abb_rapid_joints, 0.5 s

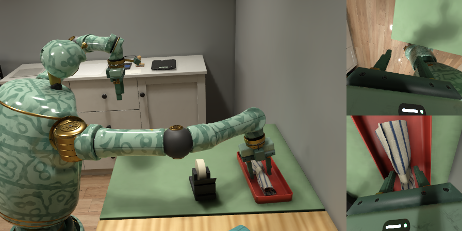R joints 112 45 -99 54 -119 93 -82, 697 -453 27, 15 -9 -98, 88 -45 18, 50. L joints 140 37 -90 116 159 -117 89, 440 129 209, 1 0 -100, -51 -86 -1, 66. Torso joints 145. Base. Camera -72 -1230 738, 45 80 -41, 86 -51 -5
T_ROB_R: MoveAbsJ [112.3,45.4,-99.0,53.6,-118.6,93.3,-82.1], vmax, fine, tool0;
T_ROB_R: g_MoveTo 50.4;
T_ROB_L: MoveAbsJ [140.0,37.0,-90.5,116.2,158.9,-117.0,88.9], vmax, fine, tool0;
T_ROB_L: g_MoveTo 66.2;
Set_torso [144.6];
Set_base [0.0,0.0,0.0];

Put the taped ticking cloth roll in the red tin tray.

T_ROB_R: MoveAbsJ [116.4,45.4,-100.0,53.6,-119.1,97.5,-84.3], vmax, fine, tool0;
